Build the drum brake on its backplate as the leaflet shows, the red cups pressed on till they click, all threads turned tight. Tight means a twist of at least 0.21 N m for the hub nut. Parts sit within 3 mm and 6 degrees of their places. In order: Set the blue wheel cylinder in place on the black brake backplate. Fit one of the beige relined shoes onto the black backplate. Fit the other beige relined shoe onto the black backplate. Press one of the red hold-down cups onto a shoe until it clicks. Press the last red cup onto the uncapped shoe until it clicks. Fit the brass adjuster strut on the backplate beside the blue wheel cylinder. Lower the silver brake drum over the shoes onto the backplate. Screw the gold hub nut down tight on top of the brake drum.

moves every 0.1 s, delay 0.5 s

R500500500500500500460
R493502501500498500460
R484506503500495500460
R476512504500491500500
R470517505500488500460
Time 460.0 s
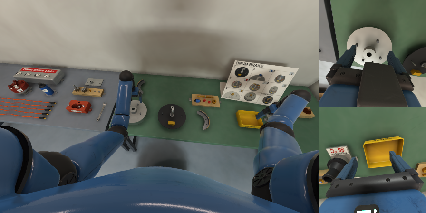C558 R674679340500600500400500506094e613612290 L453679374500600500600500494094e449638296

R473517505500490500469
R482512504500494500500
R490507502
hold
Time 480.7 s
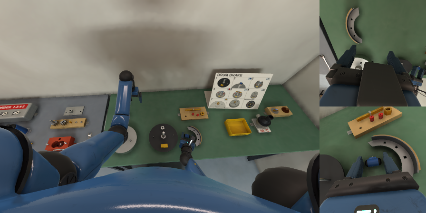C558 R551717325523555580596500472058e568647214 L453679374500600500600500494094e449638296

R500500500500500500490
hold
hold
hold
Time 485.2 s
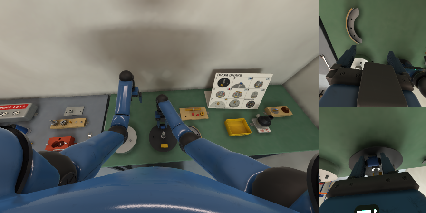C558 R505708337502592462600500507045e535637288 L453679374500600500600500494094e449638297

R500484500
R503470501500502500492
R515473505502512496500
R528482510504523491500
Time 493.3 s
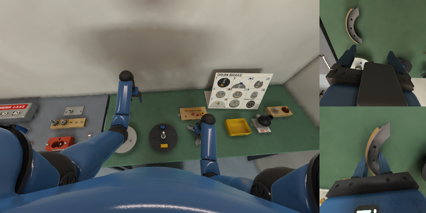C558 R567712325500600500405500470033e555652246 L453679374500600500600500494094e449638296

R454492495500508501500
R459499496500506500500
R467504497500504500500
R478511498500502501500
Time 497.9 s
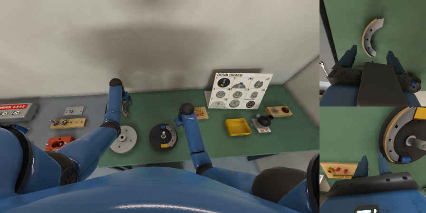C558 R538696335500600500407500464031e552651255 L430701380501600499600500509083e441635301

R532516533501478499500
R529516531500483500500
R521514523500491500500
R513512514501497499500
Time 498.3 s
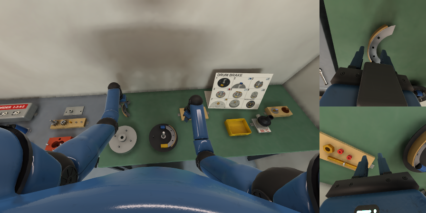C558 R553701350499600500431499428031e554648269 L425710381500600500599500511050e438632304

R506507506
hold
R499500499
hold
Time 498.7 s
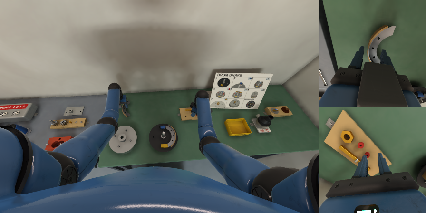C558 R567708365500600499455499411031e558642284 L425710381500600500599500511050e438632304

hold
hold
hold
R500500500
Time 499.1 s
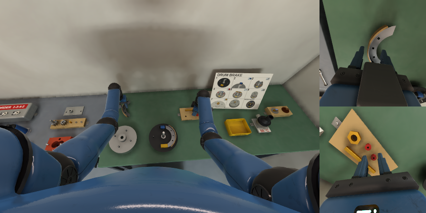C558 R569711367500600500456500410031e560639289 L425710381500600500599500511050e438632304

hold
hold
L500505499
L500511499
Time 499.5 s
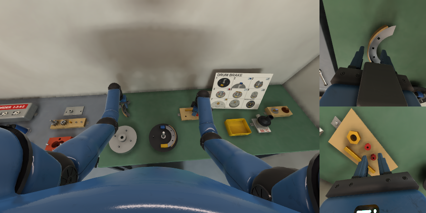C558 R569711367500600500456500410031e560639288 L425710381500600500599500511050e438632304

L500515499
L500515500
L500513500
L500510499
L500505499
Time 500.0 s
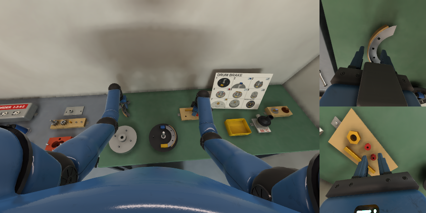C558 R569711367500600500456500410031e560639289 L425712381500600500599500511050e438632305

hold
hold
L500500500500500500460
L500500500500500500460
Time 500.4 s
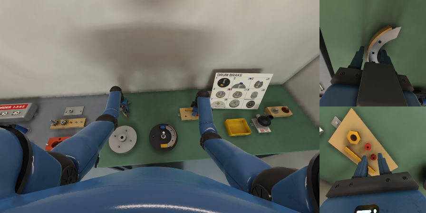C558 R569711367501600500456500410031e560639289 L425718380500600500599500511050e437630307

L500500500500500500460
hold
hold
L500500500500500500461
hold
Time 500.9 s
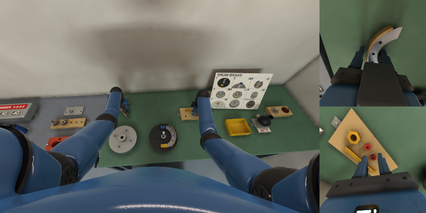C558 R569711367500600500456500410031e560639289 L425719381500600500599500511050e437629308

hold
hold
R500500500
hold
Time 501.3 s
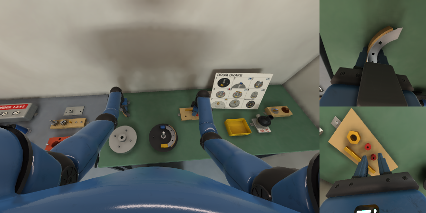C558 R569711367500600500456500410031e560639289 L425719380500600500599500511033e437629308

hold
L502490498
L506480495
L515478486
L525479474
L532480467
L534481465
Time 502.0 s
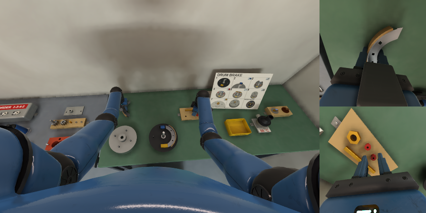C558 R569711367500600500456500410031e560639289 L425719380500600500599500511033e437629308

L535482465
L535484466
L535485466
L535485465499501500500
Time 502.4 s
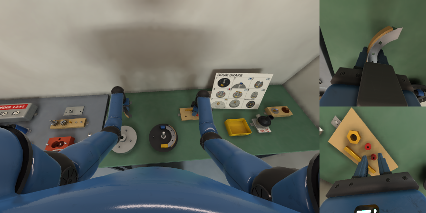C558 R569711367501600500456500410031e560639288 L433710372500600500599500511033e441639295

L535486464
L536487464
L536489464
L536492464500501499500
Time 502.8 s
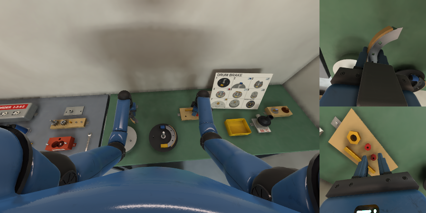C558 R569711367500600500456500410031e560639289 L449702357499600500599501511033e447647279

L536497465
L536501465
L533504468
L528505472
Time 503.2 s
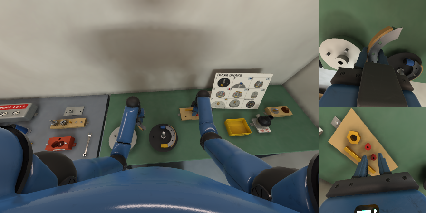C558 R569711367500600500456500410031e560639289 L464696341499600500600501510033e450650265

L521509480
L513514488
L507514494
L503511498
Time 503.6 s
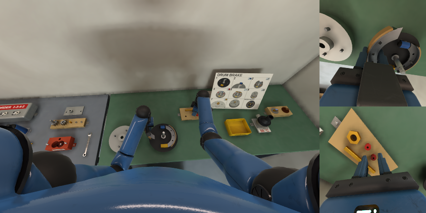C558 R569711367501600500456500410031e560639289 L480695326499600500600501509033e450652254

L501507500
L500504500
hold
hold
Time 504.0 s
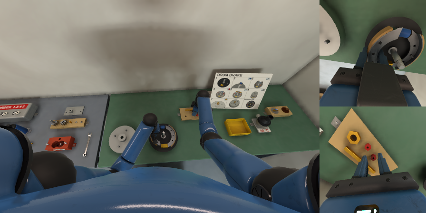C558 R569711367500600500456500410031e560639289 L488700318500600500600500509033e448652250

hold
hold
L500502500500501500500
L500504499
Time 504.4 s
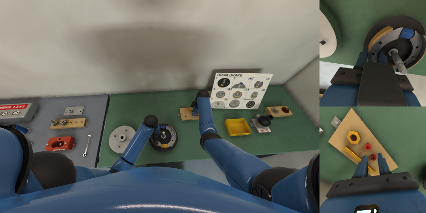C558 R569711367500600500456500410031e560639289 L488703318500600500600500509033e448652249

L500504499500501500500
L500504500
L500505500
L500505500
L499505499
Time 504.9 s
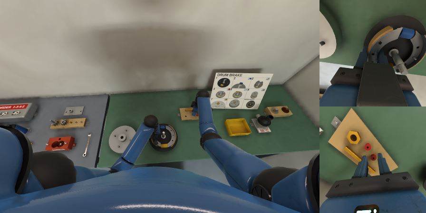C558 R569711367500600500456500410031e560639289 L488704318500600500600500508033e448652249

L499504499
L500504500
L500505500
L500504500
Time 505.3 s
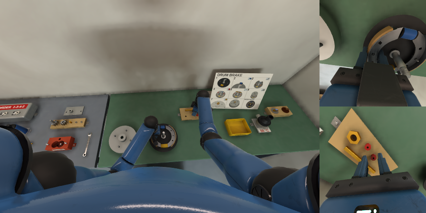C558 R569711367500600500456500410031e560639289 L488706318500600500600500507033e448652249

hold
hold
L500501500500500500513
hold
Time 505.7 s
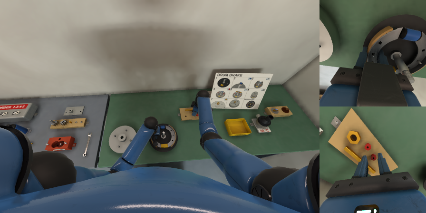C558 R569711367500600500456500410031e560639289 L488709318500600500600500507033e448652249

hold
hold
hold
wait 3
R500496499 L500485499
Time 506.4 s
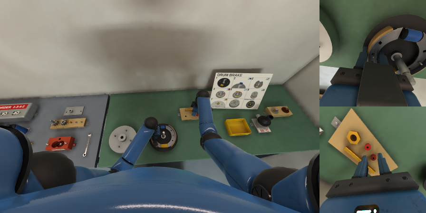C558 R569711367500600500456500410031e560639289 L488709318500600500600500507035e448652249

R500493499 L500469500500500500528
R500498499 L500458502
R500503499 L497454506
R500504500 L488469522
L478487538500499500500
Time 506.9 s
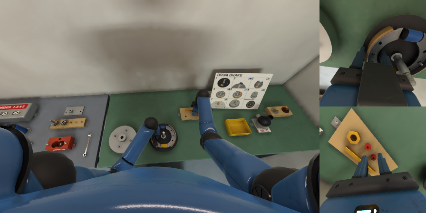C558 R569711367500600500456500410031e560639289 L488710318500600500600500507046e448652249

L474497546500498500500
L473501547500498500500
L473504546500497501500
L474505545
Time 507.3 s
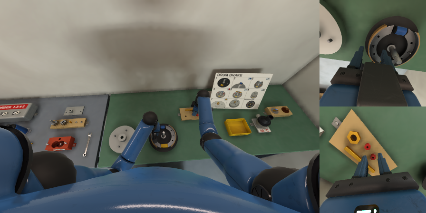C558 R569710367500600500456500410031e560639288 L488693319500600500600500507060e449652251

L474507545501498500500
L474508546501498500500
L475510545501498500500
L476511543
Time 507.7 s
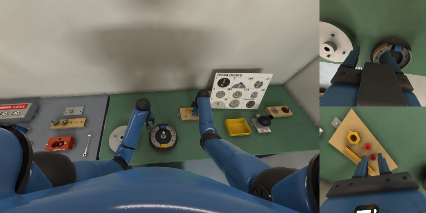C558 R569711367500600500456500410031e560639288 L477690337500600500600500510074e452651264

L481510533500499500500
L488507522
R500500499500500501500 L495503510
hold
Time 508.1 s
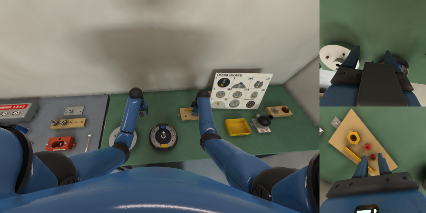C558 R569711367500600500456500410031e560639289 L465693357500600499599500513074e452646280

L500499499
hold
hold
hold
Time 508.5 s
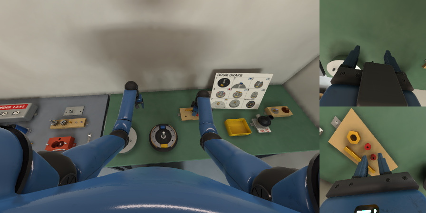C558 R569711367501600500456500410031e560639288 L457697372501600499599500515074e451640292

R501506500
R502511498 L500500500
R502512498
R501510499
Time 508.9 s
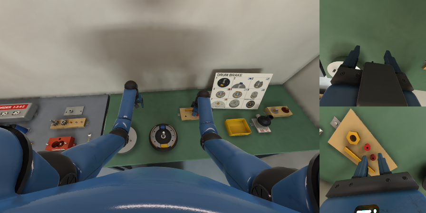C558 R569711367500600500456500410031e560639289 L456697373500600500599500515074e450640294

R500505500
hold
hold
R500500500500500499469
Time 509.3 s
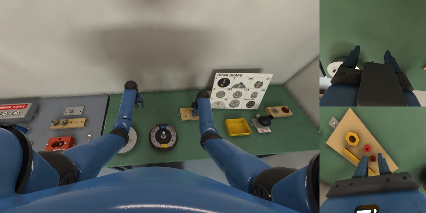C558 R569713367500600500456500410031e560639289 L456697373500600500599500515074e450640293

R500500500
hold
hold
hold
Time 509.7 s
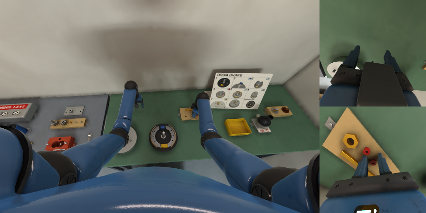C558 R569716366500600500456500410031e560639289 L456697373500600500599500515074e450640293

hold
hold
hold
hold
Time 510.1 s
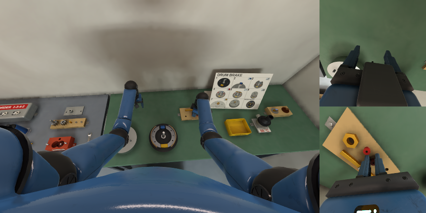C558 R569716366500600500456500410017e560639289 L456697373500600500599500515074e450640293

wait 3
R500487499
R497476498
R483473490500498500500
R467475482500496500500
R458479479500494500500
R453482479499492501500
R451485481499491501500
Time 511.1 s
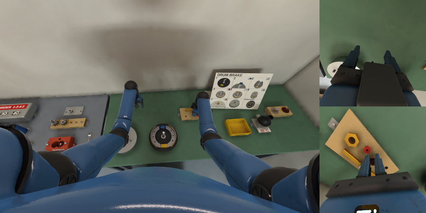C558 R569712366501600500456501410016e560639288 L456697373500600500599500515074e450640293

R452487482499490500500
R452488483499490500500
R451488482500490501500
R451488480500489501500
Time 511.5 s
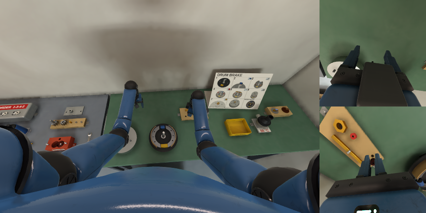C558 R555702359501600501463501407016e555644280 L456697373500600500599500515074e450640293

R452489478500489500500
R453490476500489500500
R456490474499490501500
R458491470499490501500
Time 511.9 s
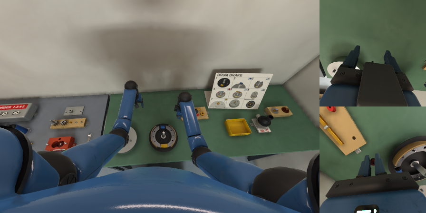C558 R533696351501600500477500403016e549646274 L456697373500600500599500515074e450640293

R461494466500491500500
R466503464500493500500
R472511464499495501500
R480516470499497501500
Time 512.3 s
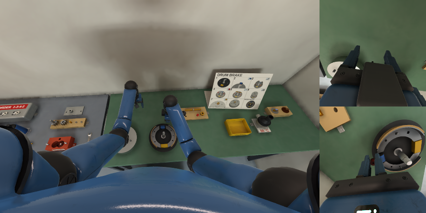C558 R512691341501600501494501400016e544647269 L456697373500600500599500515074e450640293

R487518478
R493516488500500500500
R498512496
R500507499
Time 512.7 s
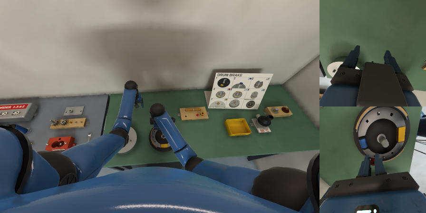C558 R496691326501600500506500400016e541649263 L456697373500600500599500515074e450640293

R500504499
hold
R500500500
hold
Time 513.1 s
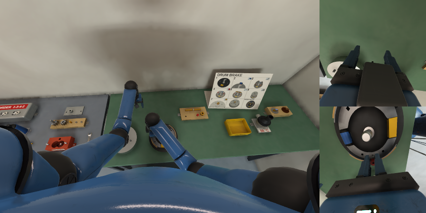C558 R491698318501600500508500400016e541650257 L456697373500600500599500515074e450640293

hold
R500502501
R501504501
R501506500
